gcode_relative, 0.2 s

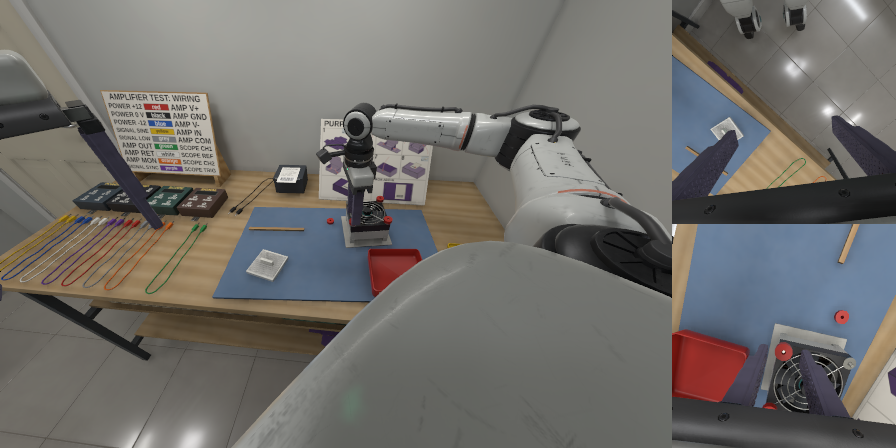R 429 -453 127, 1 0 -100, 79 -61 1, 44. L 440 15 363, 0 0 -100, 0 100 0, 128. Base. Head -47 43. Camera 127 -60 548, 50 -53 -68, -73 -69 0

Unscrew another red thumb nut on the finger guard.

T1 G91 G1 X-0.8 Y0.0 Z-0.7 A0.1 B0.0 C-0.4 S44.1
